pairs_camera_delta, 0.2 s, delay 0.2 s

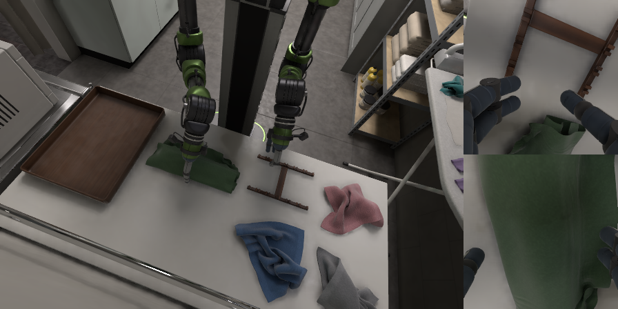R -133 31 810, -9 46 88, 33 -82 46, 116, tips 0 -67 145, 12 66 146, -12 66 147. L 140 5 787, -10 56 82, -5 82 -57, 40, tips 0 29 145, 12 -28 146, -12 -28 147. Base. Camera 1628, 9 -48 -87

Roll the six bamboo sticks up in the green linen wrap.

R: position x=-2 y=+11 z=+13 rotation rx=-0.7 ry=-0.2 rz=+0.1 grip=-1 thumb thumb_x=+0 thumb_y=+0 thumb_z=+1 index index_x=+0 index_y=-1 index_z=+0 middle middle_x=+0 middle_y=+0 middle_z=+0 | L: grip=-1 thumb thumb_x=+0 thumb_y=+0 thumb_z=+0 index index_x=+0 index_y=+0 index_z=+0 middle middle_x=+0 middle_y=+0 middle_z=+0 | base forward=+0 left=+0 turn_left=+0.0
